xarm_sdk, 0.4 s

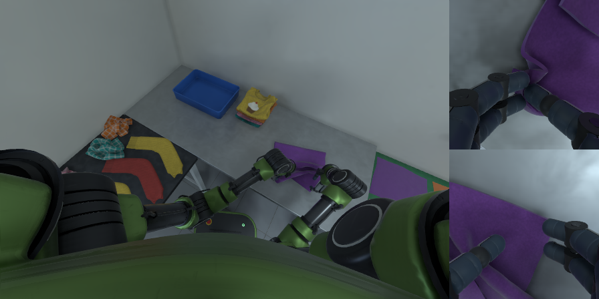R 341 -411 47, 0 1 -100, -97 25 0, 33, tips 0 -26 146, 12 25 147, -12 25 147. L 364 -234 34, 0 0 -100, 31 -95 0, 0, tips 0 9 145, 12 -4 147, -12 -4 147. Base. Head 5 62. Camera 96 4 784, 47 4 -88, 9 -100 0
right.set_servo_cartesian([341.0, -411.4, 46.8, 179.7, 0.2, -104.3])
right.set_gripper_position(225)
right.move_thumb(0.0, -25.9, 145.6)
right.move_index(11.5, 24.6, 146.7)
right.move_middle(-11.5, 24.7, 146.6)
left.set_servo_cartesian([364.1, -234.2, 34.1, 179.8, -0.2, 18.0])
left.set_gripper_position(0)
left.move_thumb(0.0, 8.9, 145.2)
left.move_index(11.5, -4.2, 146.7)
left.move_middle(-11.5, -4.4, 146.6)
base.move(0.0, 0.0, 0.0)
head.move(5.1, 62.0)

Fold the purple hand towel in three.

right.set_servo_cartesian([341.1, -409.6, 27.3, 180.1, 0.2, -114.6])
right.set_gripper_position(224)
right.move_thumb(0.0, -25.7, 145.5)
right.move_index(11.5, 24.7, 146.6)
right.move_middle(-11.5, 24.8, 146.6)
left.move_thumb(0.0, -7.7, 137.0)
left.move_index(11.5, 8.7, 140.0)
left.move_middle(-11.5, 8.2, 140.6)
base.move(0.0, 0.1, 0.0)
